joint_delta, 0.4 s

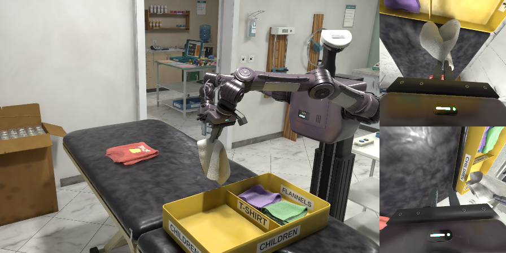R joints 98 88 -88 112 -63 20 127, 495 -312 1049, 39 50 -78, -3 85 53, 26. L joints 117 -10 -134 34 -52 66 68, 666 -47 1129, 6 -37 -93, 100 4 5, 5. Torso joints 721. Base. Camera 1453 902 1576, -55 -78 -31, -82 57 2

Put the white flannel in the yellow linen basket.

R500499500501500499502500 L500502501501500500499495 B501401528
